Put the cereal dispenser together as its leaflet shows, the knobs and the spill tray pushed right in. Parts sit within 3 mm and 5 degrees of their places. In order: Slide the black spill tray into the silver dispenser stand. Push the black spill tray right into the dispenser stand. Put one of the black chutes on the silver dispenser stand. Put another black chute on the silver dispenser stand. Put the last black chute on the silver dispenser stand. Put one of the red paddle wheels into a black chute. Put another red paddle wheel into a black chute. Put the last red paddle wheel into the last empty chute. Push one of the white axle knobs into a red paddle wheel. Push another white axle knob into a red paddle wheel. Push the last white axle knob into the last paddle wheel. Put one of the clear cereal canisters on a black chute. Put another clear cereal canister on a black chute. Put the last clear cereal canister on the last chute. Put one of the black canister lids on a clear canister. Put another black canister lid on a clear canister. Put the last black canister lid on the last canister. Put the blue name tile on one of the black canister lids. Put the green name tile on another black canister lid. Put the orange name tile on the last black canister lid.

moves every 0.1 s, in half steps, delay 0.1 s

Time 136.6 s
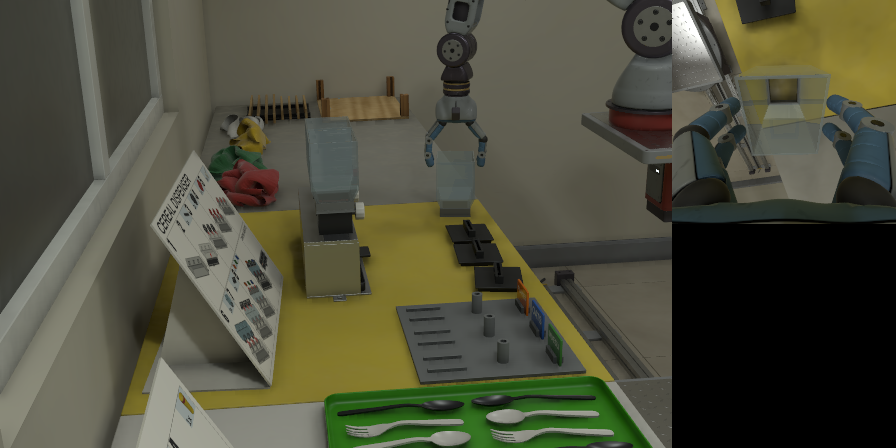C518 R565625733500600500401500512095t518444647i518556647m482556647r482444647e590472722

Rt500502500i500498500m500499500r500502500
Rt500505500i500495500m500495500r500505500
Ri500495500
Ri500495500m500495500r500505500
Rt500502500i500495500m500495500r500505500
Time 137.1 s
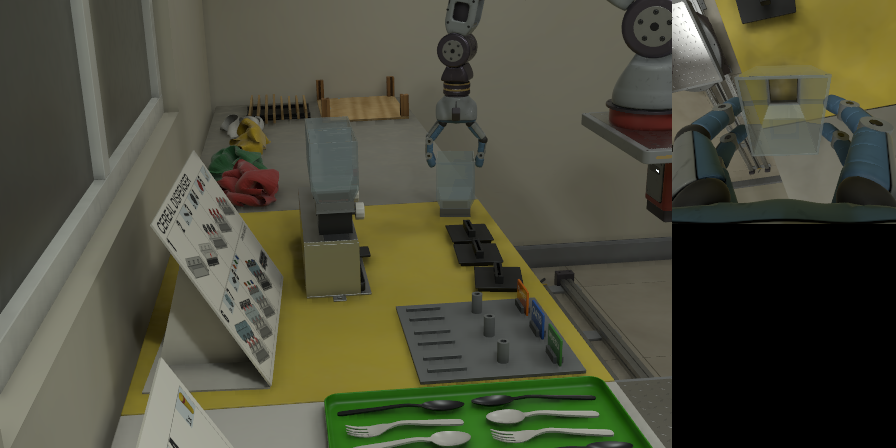C518 R565625733500600500401500512086t518449646i518551646m482551647r482449647e590472722

Ri500495500m500495500r500505500
Rt500502500i500499500m500495500r500501500
Rt500499500i500499500m500499500
Rt500504500i500492500m500493500r500508500
Rt500509501i500485500m500486500r500516500
R500496500t500513500i500480499m500480499r500520499
R500478500m500481499r500520499
R497452497
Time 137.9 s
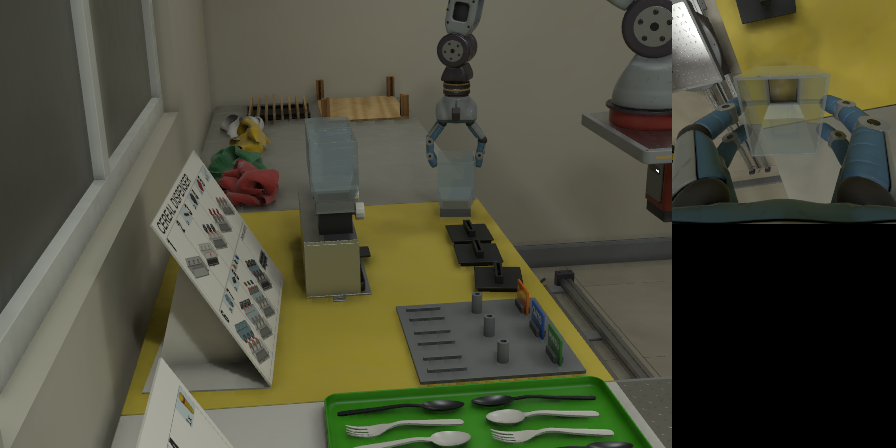C518 R565625733500600500401500512081t518450647i518548647m482548647r482451647e590472722

R483424489
R463406478500498500500
R435410463500494500500
R415424450500494500500
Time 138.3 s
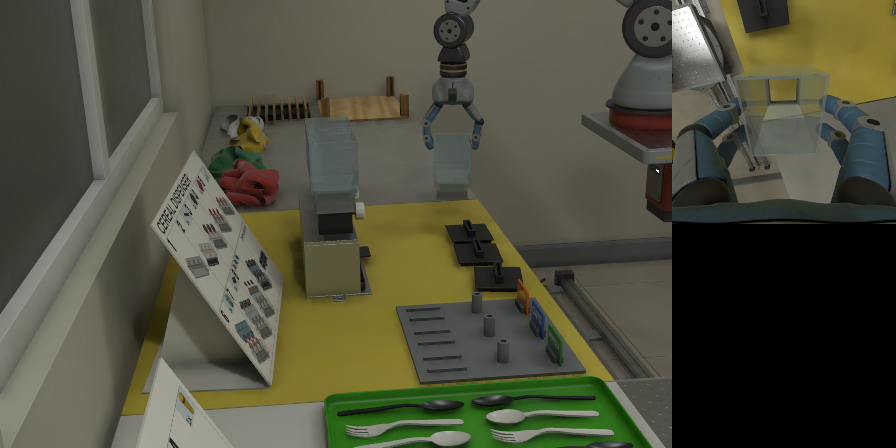C518 R562612731500600500401500512081t518451647i518547647m482548647r482451647e599463716

R402438440500494500500
R401442439500492500500
R398444439500492500500
R398444439500492500500
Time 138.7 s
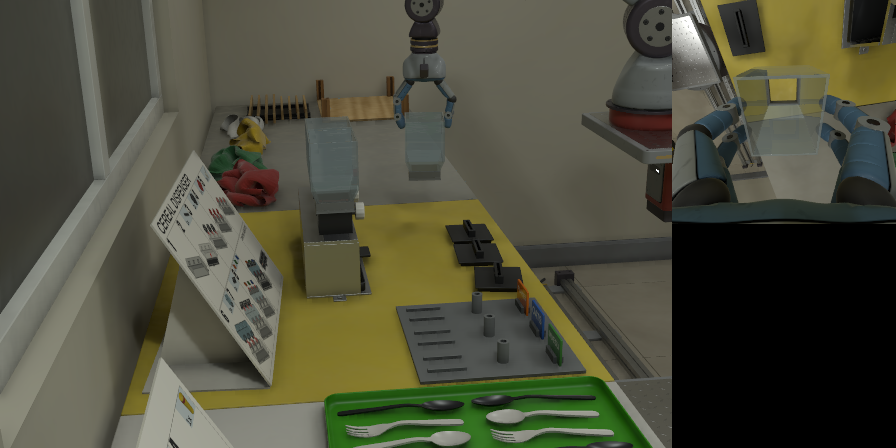C518 R543598721500600501400500507081t518451647i518547647m482548647r482451647e600460706

R398444439500494500500
R398444439499492501500
R398444439499492501500
R400446440499492501500
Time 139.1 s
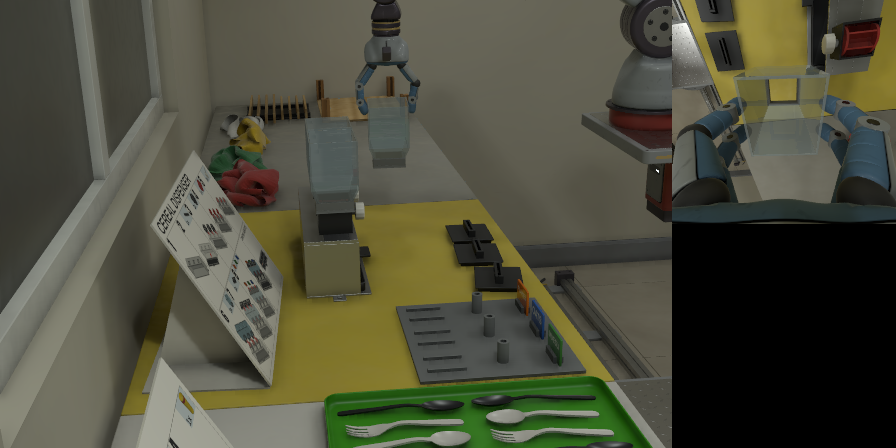C518 R523587708500600501400500502081t518451647i518547647m482548647r482451647e594463700

R398446439500494500500
R401452442500494500500
R411480446499494501500
R427512458499494501500
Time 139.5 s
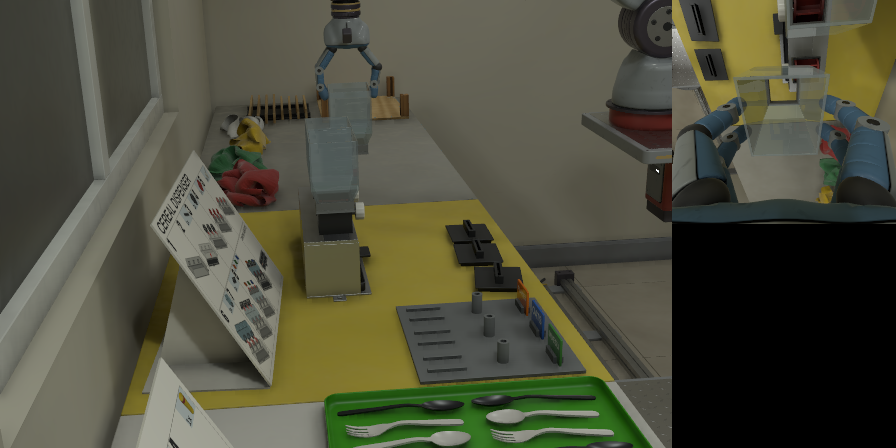C518 R502576696501600501400501497081t518451647i518547647m482548647r482451647e586470694

R456532474
R481534491
R499522499
hold
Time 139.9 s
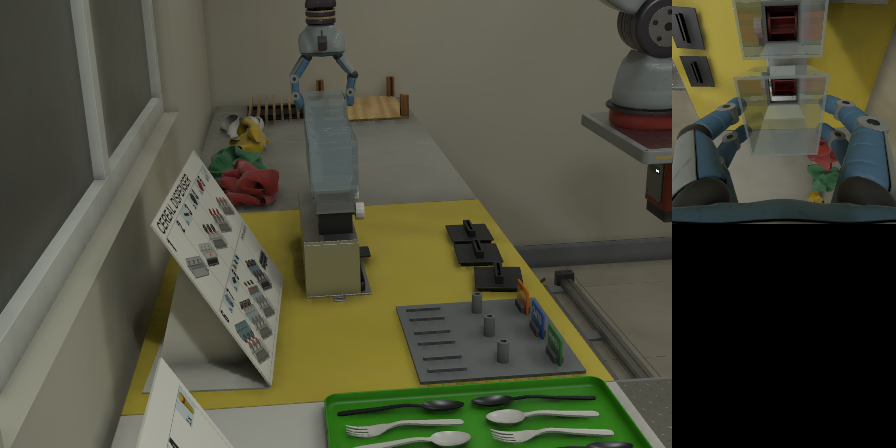C518 R492579690500600501400501494081t518451647i518547647m482548647r482451647e578478691

hold
hold
hold
R492502506496500496500
R485504513493500490500
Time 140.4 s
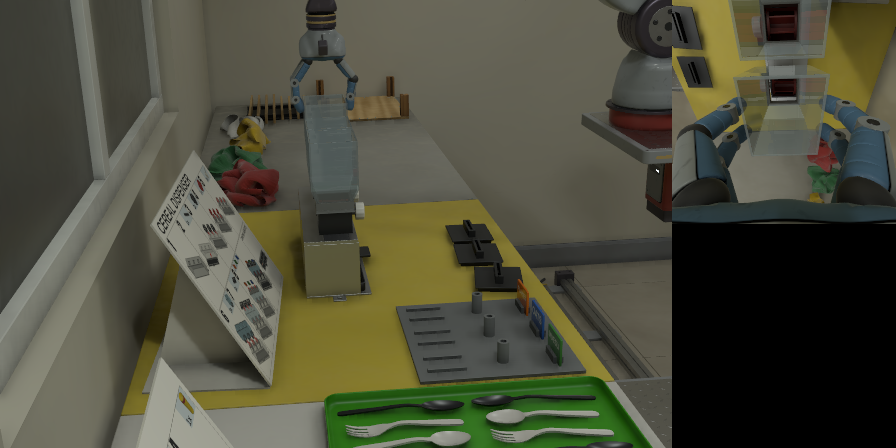C518 R492581690500600500400500494081t518451647i518547647m482548647r482451647e578479691

R478508518488500486500
R479506516488500486500
R483512512490500490500
R493516507494500494500
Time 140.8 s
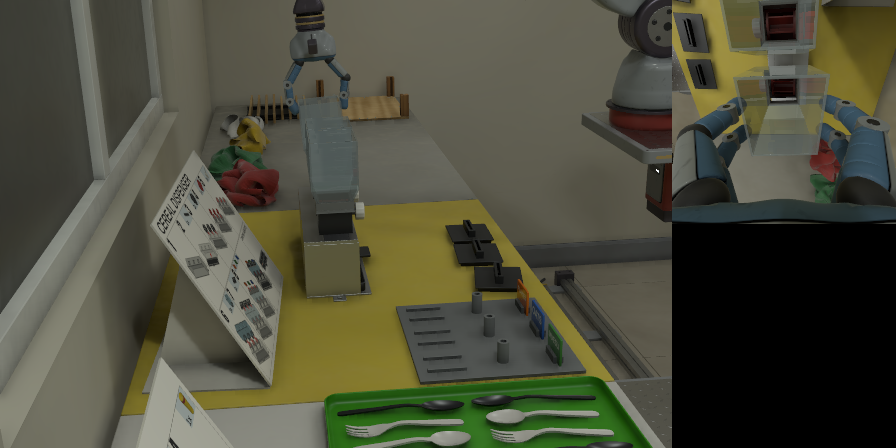C518 R488583693508599494400508494081t518451647i518547647m482548647r482451647e572486694

R500514500
R503510497
R507504493
R510502493503500503500
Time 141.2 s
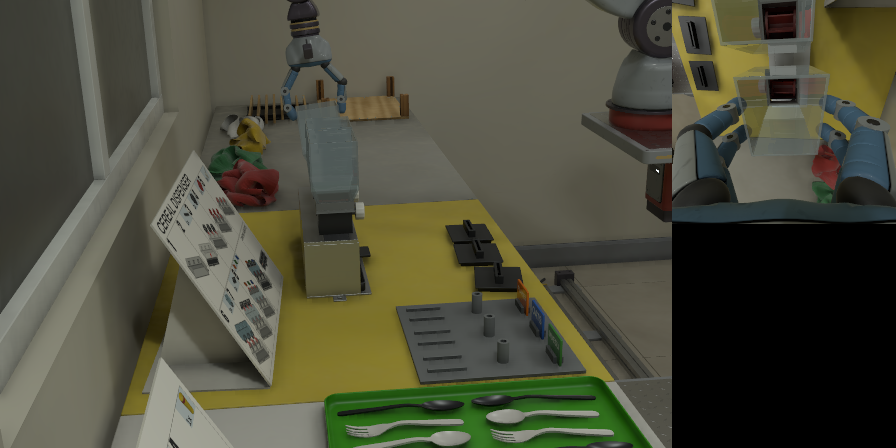C518 R488585693510599491401510494081t518451647i518547647m482548647r482451647e570489696

R512502490504500507500
R514504488507500510500
R514504488509500511500
R514504488509500511500
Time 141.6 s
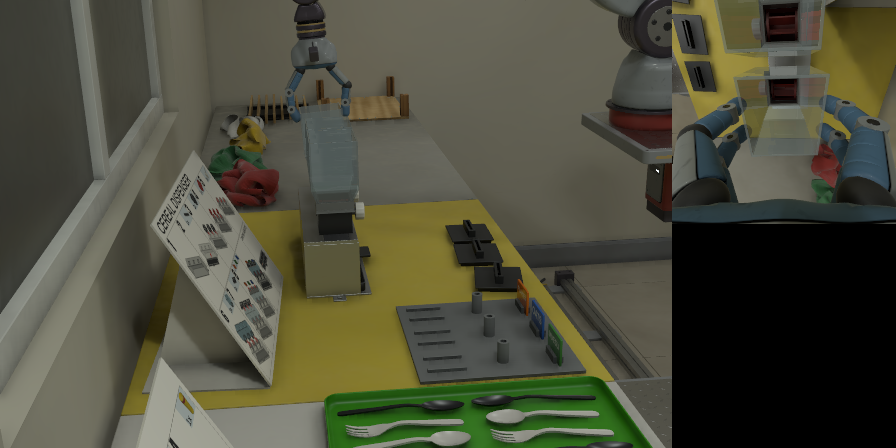C518 R490586692507600493400507494081t518451647i518547647m482548647r482451647e572485694

R511504494507500507500
R504504498504500504500
hold
hold
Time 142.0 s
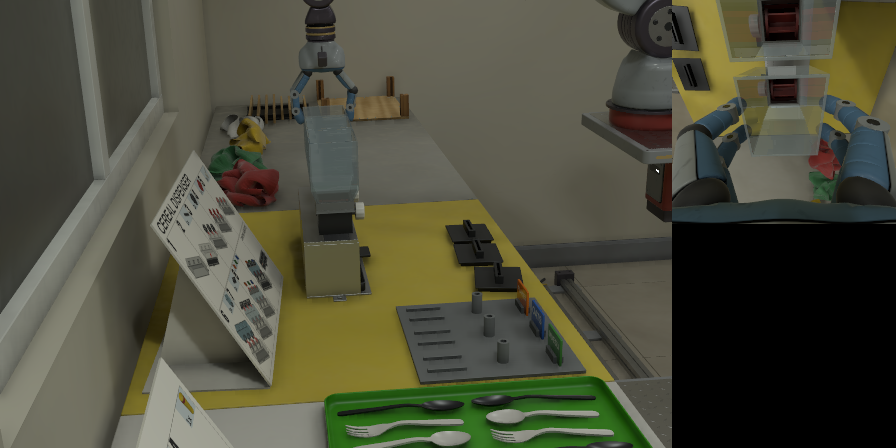C518 R492587690500600499400500494081t518451647i518547647m482548647r482451647e575481692

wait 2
R500500500t500508500i500486500m500486500r500515500
Rt500503500i500495500m500495500r500505500
Rt500499500i500501500m500501500r500499500
hold
Rt500499500i500501500m500501500r500499500
Rt500499500
Rt500497500i500503500m500503500r500497500
Rt500495500i500507500m500506500r500494500
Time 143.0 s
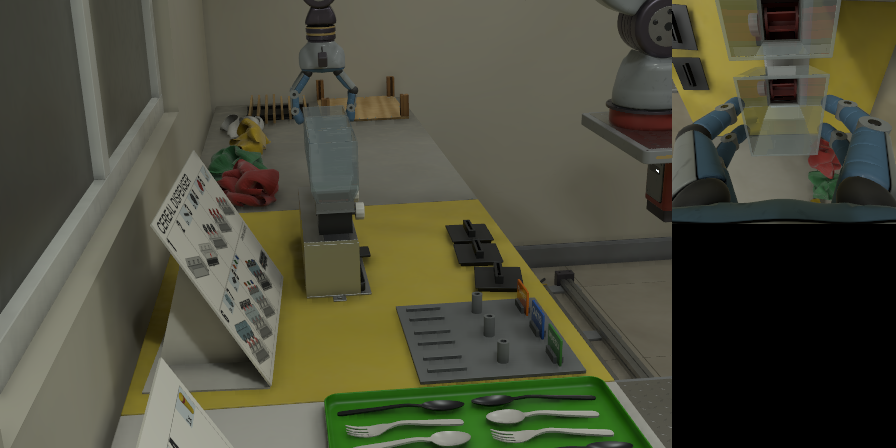C518 R492587691500600499400500494085t518448647i518550647m482550647r482449646e575481692

Ri500506500
Rt500498500r500498500
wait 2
R500498500
R500480500
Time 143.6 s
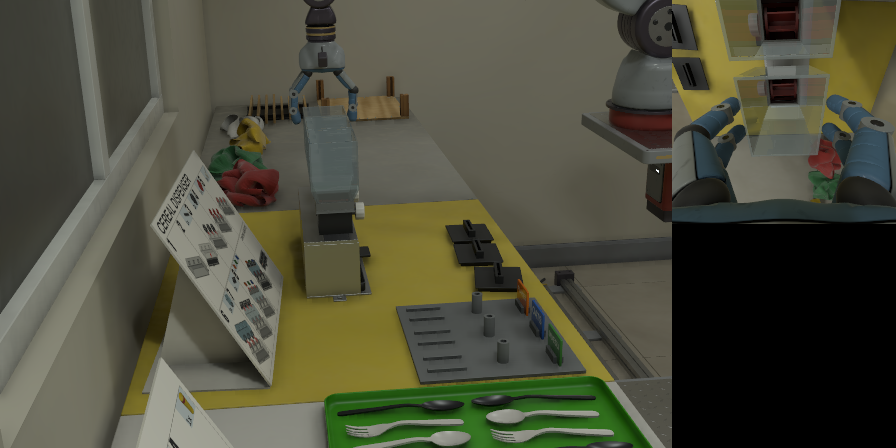C518 R492587691500600499400500494095t518444647i518556647m482555647r482444647e575481692

R500462500
R500454500
R500462500
R500478500
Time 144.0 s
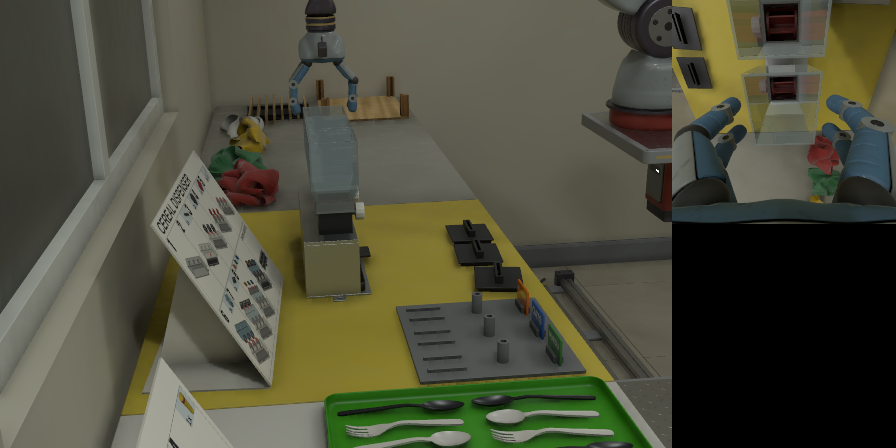C518 R492581691500600499400500494095t518444647i518556647m482555647r482444647e577479692

hold
hold
hold
R503476500t500504500i500498500m500499500r500502500
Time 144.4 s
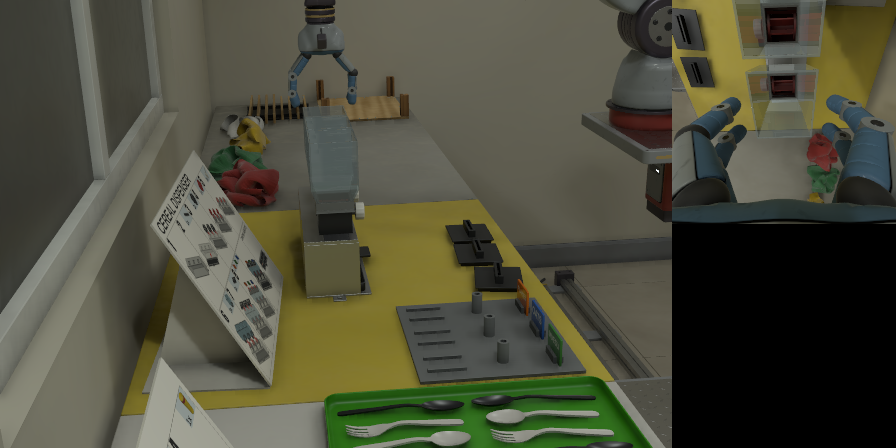C518 R492579691500600499400500494095t518444647i518556647m482555647r482444647e578478692

R510456501t500508500i500495500m500495500r500505500
R545466502t500510500i500491500m500492500r500509500
R584502502t500510500i500489500m500489500r500511500
R613532500i500488500m500489500r500511500
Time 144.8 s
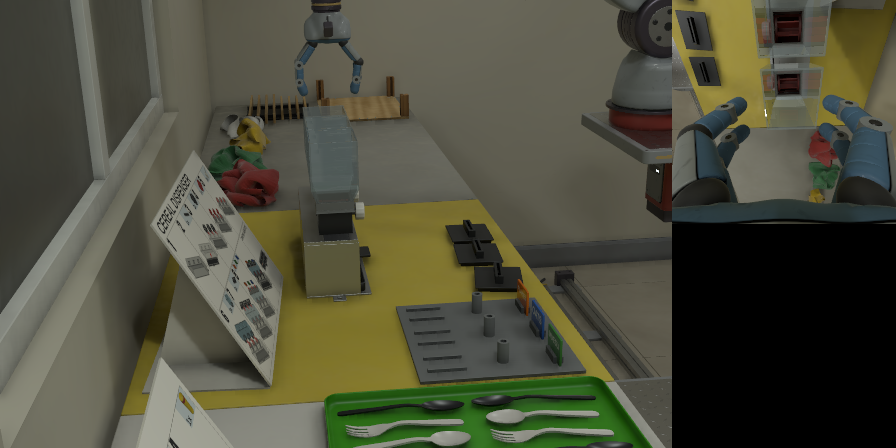C518 R497574691500600499400500494081t518453647i518550647m482550647r482450647e582474692

R620550501500502500500t500504500i500488500m500488500r500511500
R625560503t500503500i500488500m500488500r500512500
R625560503t500505500i500488500m500488500r500512500
R625562503501502499500t500507500i500488500m500488500r500512500
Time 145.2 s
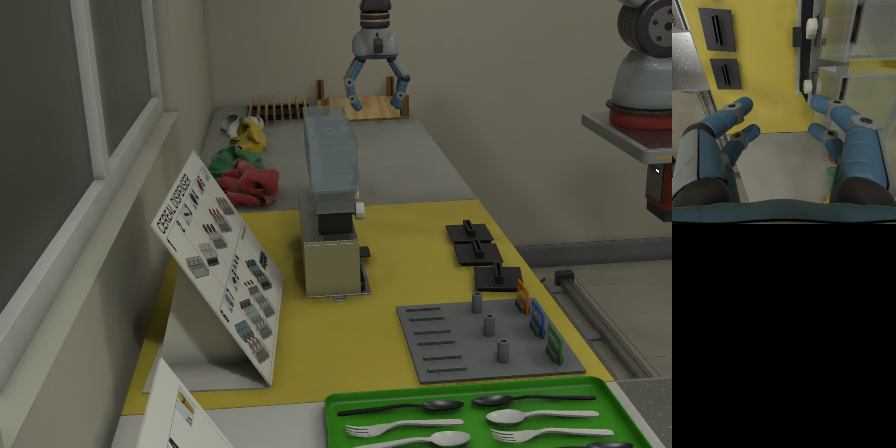C518 R522583691500600499400500495061t518459647i518536647m482536647r482464647e595463692

R622564503t500509500i500488500m500488500r500512500
R616570503t500510500i500495500m500493500r500510500
R612578501t500511500i500495500m500495500r500505500
R600590502500502500500t500511500i500497500m500496500r500504500
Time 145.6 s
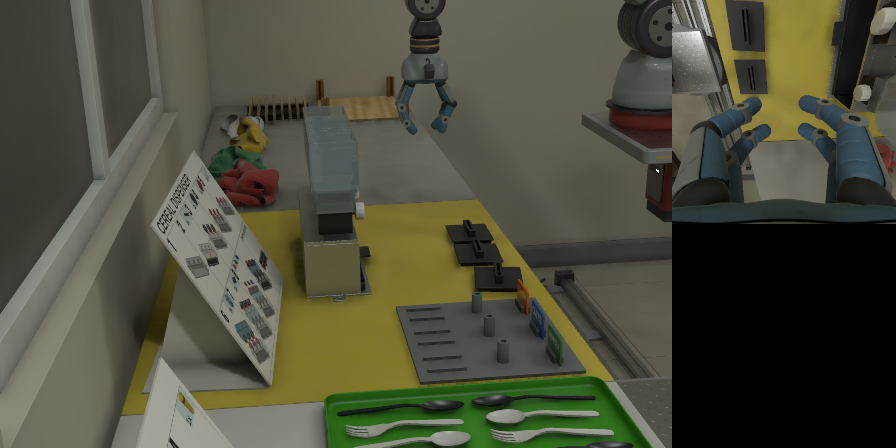C518 R546597691500600500400500496039t518469647i518524647m482524647r482477647e602458692

R589600502t500503499i500493499m500493499r500505499
R572614502t500501500i500499500m500498500r500501500
R557622501t500502500i500499500
R537622499t500506499i500496499m500496499r500504499
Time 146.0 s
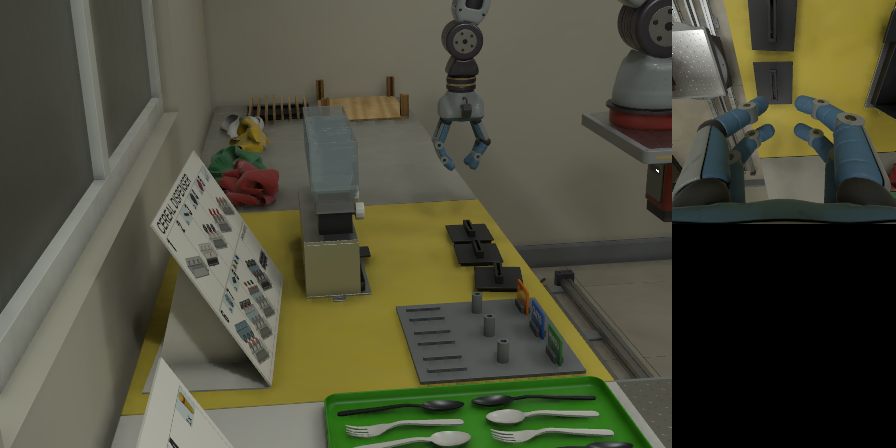C518 R563618692500600500400500497029t518476647i518520646m482520646r482480646e594463692

R521610501t500501500i500501500m500501500r500499500
R508584500t500501500i500501500
R503556500
R500528500
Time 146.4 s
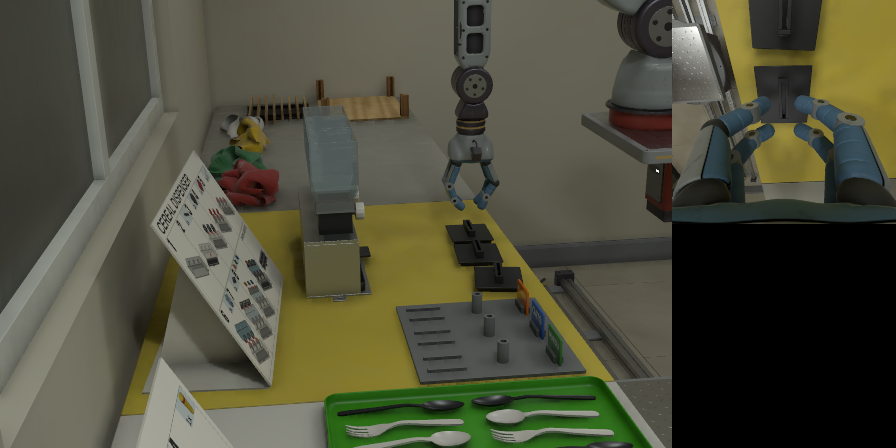C518 R567638692500600500400500497025t518479646i518520646m482520646r482480646e577480691

hold
hold
hold
hold
R501522499500502500500
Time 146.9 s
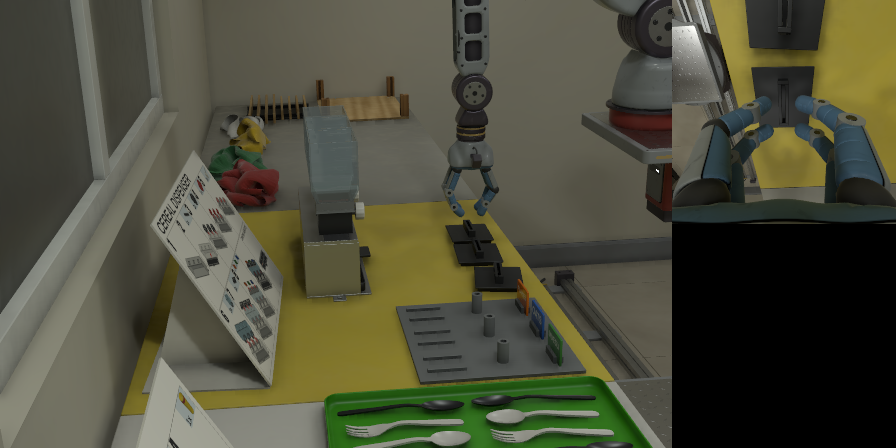C518 R567640692500600500400500497025t518479646i518521646m482521646r482479646e574483691

R501544499
R500552500
R500540500
R500522500
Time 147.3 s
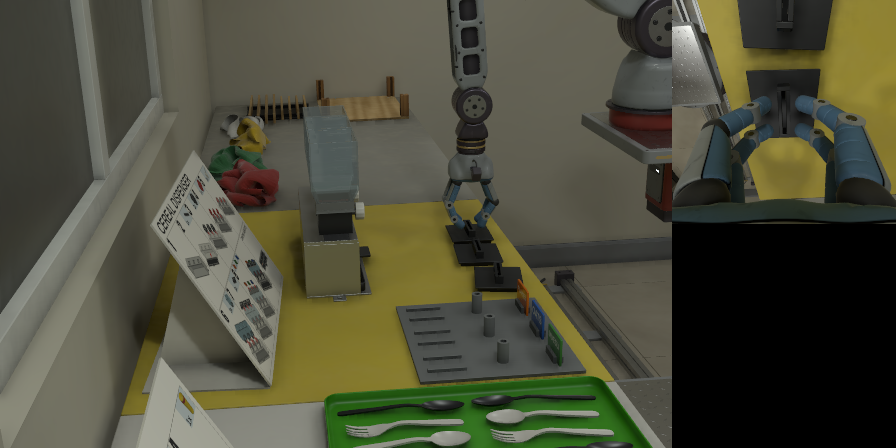C518 R567648692500600500400500498025t518479646i518521646m482521646r482479646e569490691

R500508500
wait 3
Rt500503500i500498500m500497500r500503500
Rt500505500i500496500m500495500r500504500
hold
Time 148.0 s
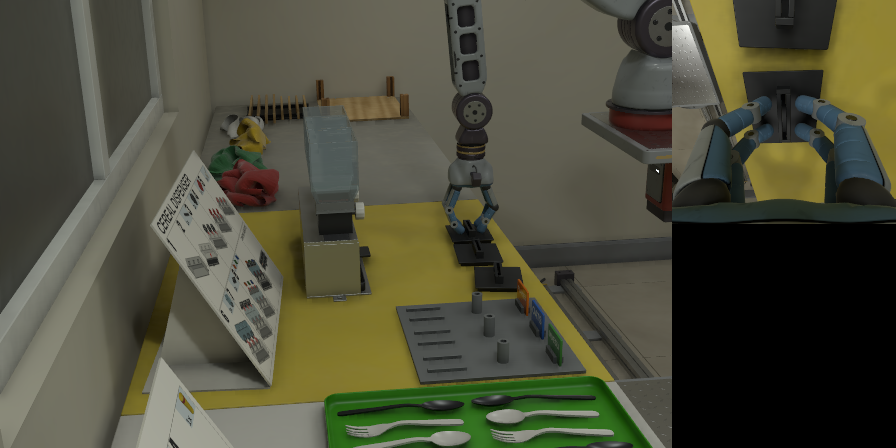C518 R567650692500600500400500498025t518480646i518520646m482520647r482479646e568493691

Rt500505500i500496500m500495500r500504500
Rt500505500i500496500m500495500r500504500
Rt500505500i500496500m500495500r500504500
Rt500499500i500496500m500499500r500504500
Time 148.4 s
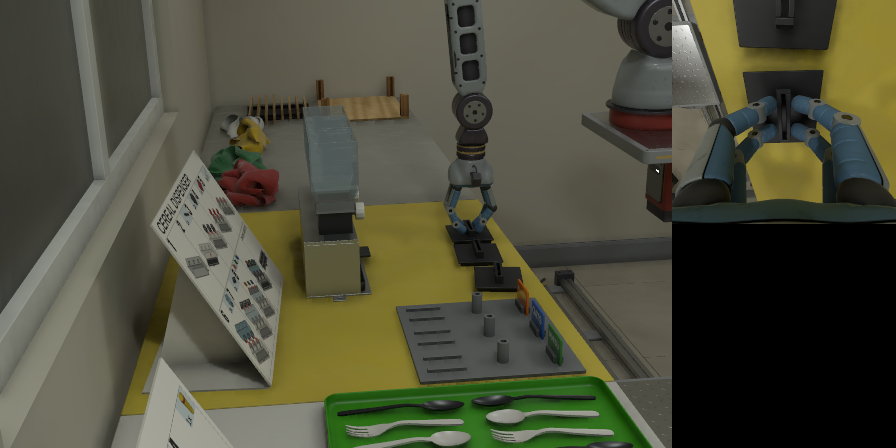C518 R567650692500600500400500498014t518486647i518516646m482515647r482484646e568493691

Rt500501500i500499500m500499500r500501500
Rt500506497i500492497m500492496r500507497
Rt500513495i500486494m500484493r500514494
Rt500515493i500481491m500479490r500519491
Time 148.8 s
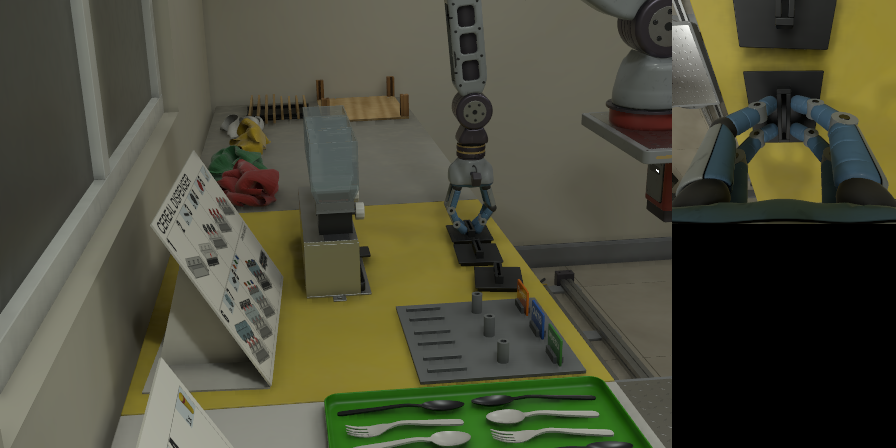C518 R567650692500600500400500498013t518486647i518515647m482514647r482485647e568493691

Rm500480491
R500486500
R500464500t500513494
R497432500
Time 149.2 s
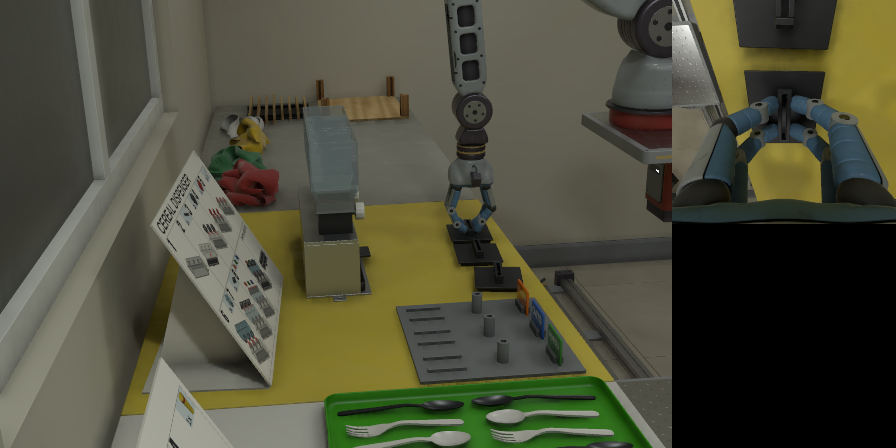C518 R567649692500600500400500498009t518488646i518514646m482512646r482487646e568492691

R492402500
R483380500
R470372499
R459374500
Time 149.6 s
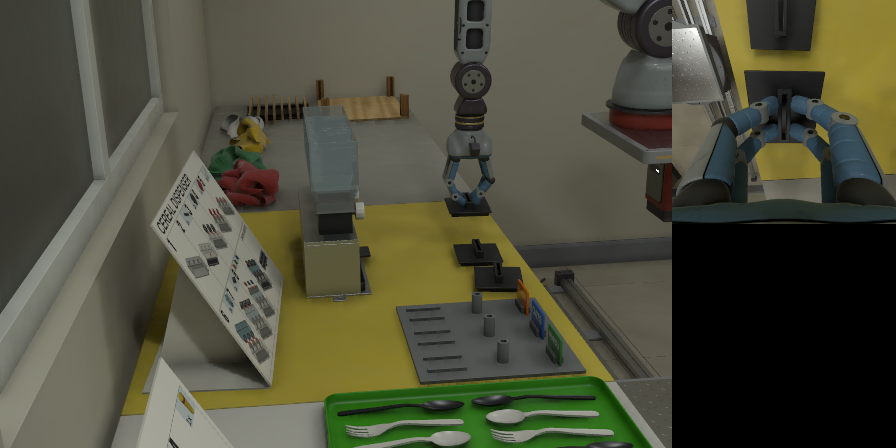C518 R565631692499600500400499498009t519488646i518514646m482512646r482487646e581475691

R446376498
R433384497
R422390498500498497500
R411400498
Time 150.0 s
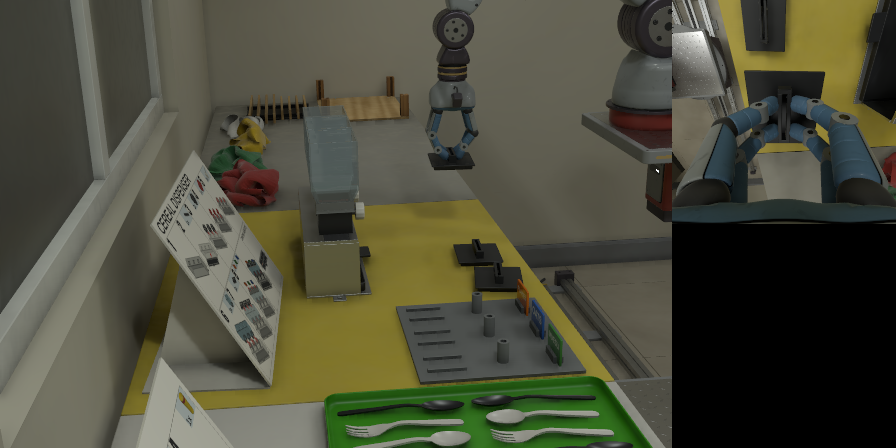C518 R555606691500600500400500498009t519488646i518514646m482512646r482487646e599460692

R402406498
R397414498500498500500
R394420498
R391422498
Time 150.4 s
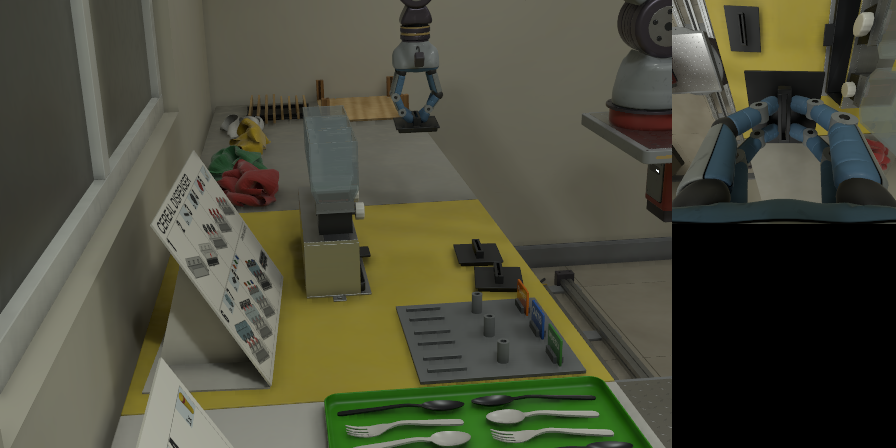C518 R539589691501600500400501497009t519488646i518514646m482512646r482487646e602457692

R390422497501498501500
R390424497
R387428497
R397460498499498501500
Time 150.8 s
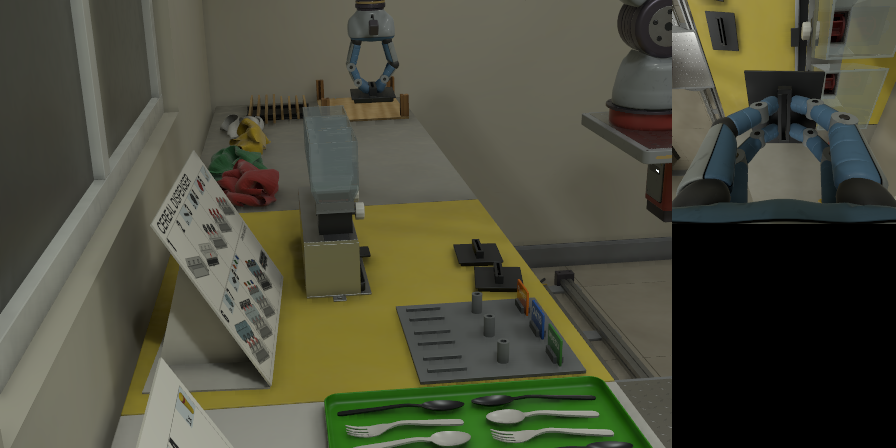C518 R514571691501600500400501495009t519488646i518514646m482512646r482487646e596462691

R415512499
R443550499
R473554499
R493536499
